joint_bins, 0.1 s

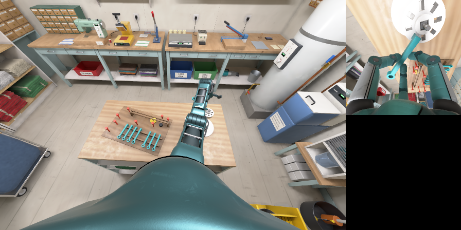R joints 16 52 48 -14 -65 -146, 675 -175 1043, 5 11 -99, -71 71 4, 21, tips 0 -14 151, 18 10 152, -18 11 152. Torso joints 813. Base. Head 3 55. Camera 103 4 1697, 57 3 -82, 5 -100 0

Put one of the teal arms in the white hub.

128 129 125 127 129 129 10 128 128 128 128 128 128 128 128 128 128 128 128 128 128 128
